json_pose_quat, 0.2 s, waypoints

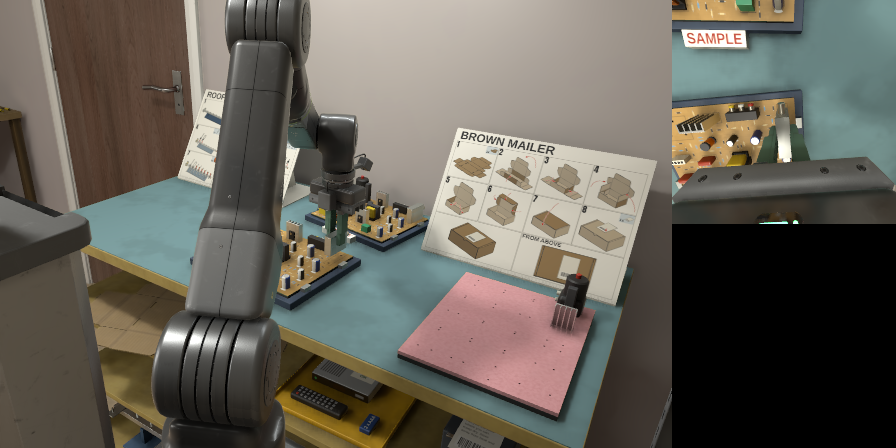R 590 186 77, 0 -1 -100, -7 -100 1, 15. Base. Camera -286 -362 568, 77 49 -41, 54 -84 3
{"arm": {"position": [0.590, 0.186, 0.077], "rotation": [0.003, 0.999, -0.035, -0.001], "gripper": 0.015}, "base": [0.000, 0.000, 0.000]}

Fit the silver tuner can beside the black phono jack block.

{"arm": {"position": [0.590, 0.186, 0.066], "rotation": [-0.001, 0.999, -0.035, 0.001], "gripper": 0.009}}
